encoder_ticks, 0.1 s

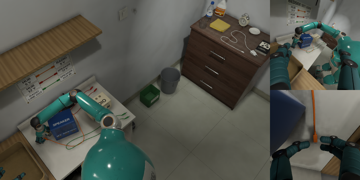R joints 102 54 -84 85 86 -73 -29, 588 -169 27, 9 -1 -100, 12 99 0, 24, tips 0 -21 129, 12 20 131, -12 20 131. L joints 71 57 9 97 -51 94 -103, 450 183 410, -11 -95 -30, -94 0 33, 126, tips 0 75 145, 12 -74 147, -12 -74 147. Torso joints 402. Base. Camera -227 376 1553, 15 -59 -80, -97 -25 0
3211,2662,1094,3010,3027,1212,1722,24,0,-21,129,12,20,131,-12,20,131,2850,2701,2156,3146,1472,3121,876,126,0,75,145,12,-74,147,-12,-74,147,402,0,0,2048

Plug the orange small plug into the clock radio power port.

3204,2658,1092,3007,3022,1218,1723,24,0,-21,129,12,20,131,-12,20,131,2850,2701,2156,3146,1472,3121,876,126,0,75,145,12,-74,147,-12,-74,147,402,0,0,2048
